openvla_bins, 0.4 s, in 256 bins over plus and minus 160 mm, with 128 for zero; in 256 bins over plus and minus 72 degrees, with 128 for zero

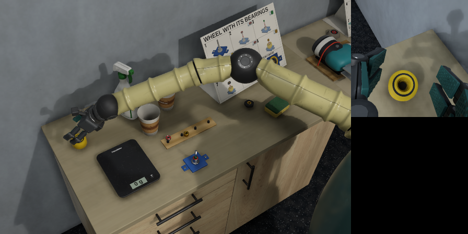R -382 50 1521, -66 37 65, 22 -73 64, 80. Base. Camera 1252, 0 -67 -75

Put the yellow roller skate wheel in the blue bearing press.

125 129 131 128 128 128 182 128 128 128
